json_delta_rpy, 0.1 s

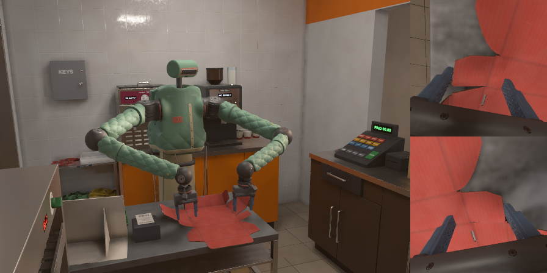R 786 -158 56, 0 5 -100, -4 -100 -5, 79. L 799 141 55, 0 -6 -100, -5 -100 6, 80. Base. Camera 2336 -551 775, -93 30 -19, 31 95 -2

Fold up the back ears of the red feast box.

{"right": {"position": {"x": -0.6, "y": -2.4, "z": -10.8}, "rotation": {"roll": 1.8, "pitch": -0.4, "yaw": -0.1}}, "left": {"position": {"x": -0.8, "y": 1.5, "z": -10.0}, "rotation": {"roll": -1.7, "pitch": -0.1, "yaw": -0.1}}}
